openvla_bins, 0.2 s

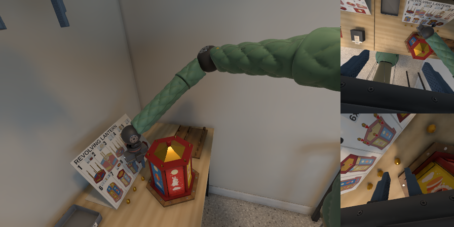R -158 277 807, 9 87 48, 80 -35 48, 31. L -269 -184 311, 10 87 48, 39 -47 79, 110. Base. Camera 710, -9 -87 -48

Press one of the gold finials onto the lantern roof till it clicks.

130 145 137 128 128 128 71 128 128 128 128 128 128 255 128 128 128
